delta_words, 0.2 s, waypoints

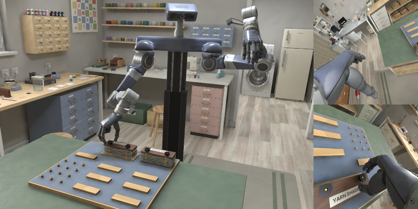R -218 562 1238, 0 100 0, -90 0 -43, 40, tips 15 19 125, 24 75 126, 7 75 125, -10 40 66, -21 39 60. L 433 150 1288, 0 100 0, 7 0 100, 96, tips 15 12 123, 21 -106 124, 4 -106 125, -13 -107 122, -28 -104 102. Base. Camera 1482, 1 29 96, 100 -3 0

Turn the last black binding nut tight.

R left 1 up 31 away 1 ccw 3 open 44t500475500i500525500m500525500r500500500l500500500 L right 0 B500500500
